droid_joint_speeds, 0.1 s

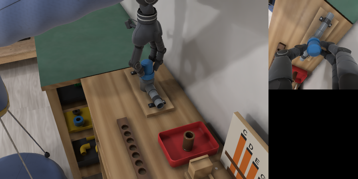R joints -46 130 47 127 -68 17 147, 604 -318 889, 0 1 -100, 97 23 0, 36, tips 0 -30 177, 15 30 178, -15 28 178. Torso joints 533. Camera 152 -950 1466, 40 64 -66, 83 -56 -3

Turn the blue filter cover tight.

[0.09, 0.04, -0.12, 0.00, 0.09, 0.02, -1.73, 0.70, 0.000, 0.000, 0.000, 0.000, 0.012, 0.001, 0.000, 0.000, 0.000, 0.001]
